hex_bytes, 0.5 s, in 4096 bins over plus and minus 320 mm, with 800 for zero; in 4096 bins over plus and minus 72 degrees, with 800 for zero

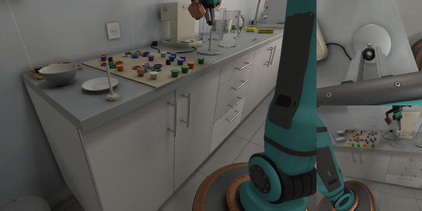R 276 65 1054, 31 92 23, 61 0 -80, 21. Camera 1085, -1 47 88, 100 3 0

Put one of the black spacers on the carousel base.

7F18038A5800800800D3C
